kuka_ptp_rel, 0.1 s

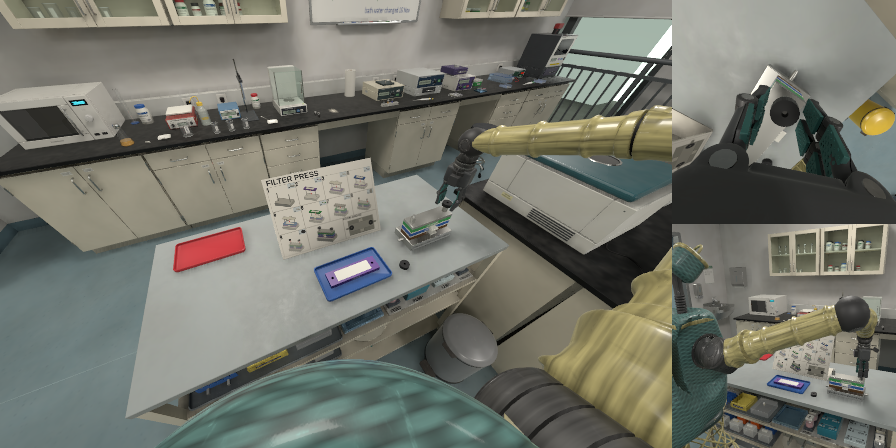R joints 144 62 16 97 -68 -66 -104, 685 -600 153, 0 0 -100, -88 -48 0, 46. Torso joints 685. Base. Head -14 44. Camera 130 -24 687, 70 -17 -70, -24 -97 0

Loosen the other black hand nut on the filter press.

PTP_REL {A1 0.37, A2 -0.62, A3 -1.05, A4 -0.06, A5 0.89, A6 0.63, A7 11.08}
GRIP(46.1)
